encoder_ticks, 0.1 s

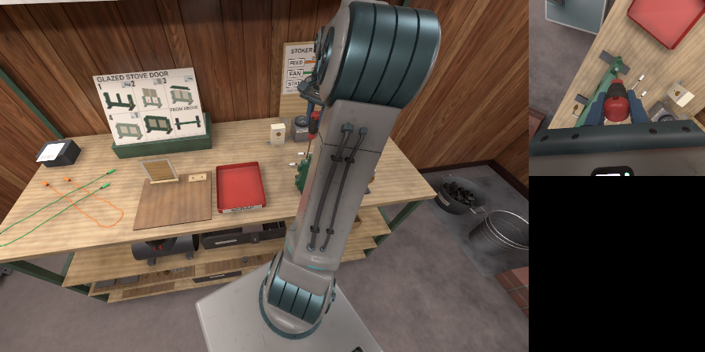R joints 52 15 15 97 -4 68 34, 426 -301 360, 0 0 -100, 94 34 0, 31. Torso joints 590. Base. Head -28 50. Camera -9 114 777, 57 -30 -77, -47 -88 0
2634,2224,2217,3148,1999,2826,2438,31,590,0,0,2048,1729,2616

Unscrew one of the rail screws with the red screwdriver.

2587,2218,2159,3152,2017,2825,2764,21,590,0,0,2048,1729,2616
